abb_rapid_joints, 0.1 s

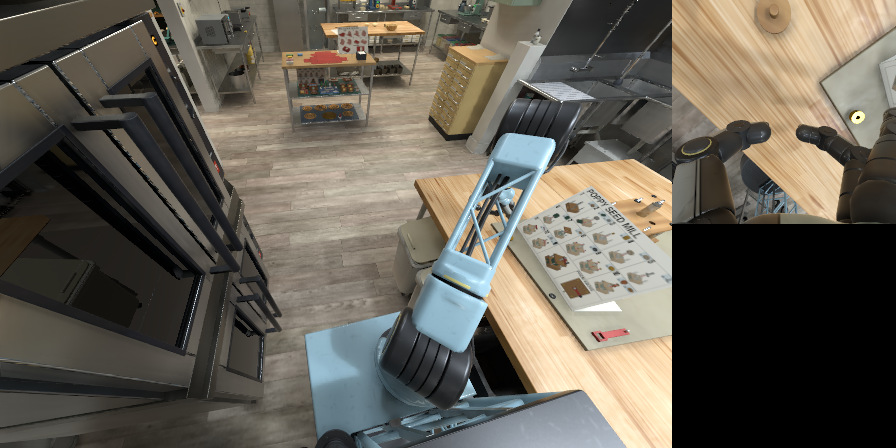R joints 45 52 -12 80 13 43 73, 562 -653 1012, 6 -10 -99, -70 -72 3, 30, tips 0 -28 158, 30 125 157, 0 25 160, -30 125 157. Torso joints 644. Base. Camera 15 186 1791, 62 -14 -77, -22 -98 0
MoveAbsJ [44.6,52.3,-12.4,79.8,13.4,42.7,73.2], vmax, fine, tool0;
g_MoveTo 29.9;
Set_thumb [0.0,-28.2,157.5];
Set_index [30.3,124.6,156.9];
Set_middle [0.0,25.0,159.9];
Set_ring [-30.3,124.6,156.7];
Set_torso [644.5];
Set_base [0.0,0.0,0.0];

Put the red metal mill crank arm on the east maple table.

MoveAbsJ [44.9,48.8,-14.5,86.5,13.6,43.0,74.7], vmax, fine, tool0;
g_MoveTo 31.0;
Set_thumb [0.0,-28.7,158.3];
Set_index [30.3,124.7,156.7];
Set_middle [0.0,25.3,160.0];
Set_ring [-30.3,125.0,156.4];
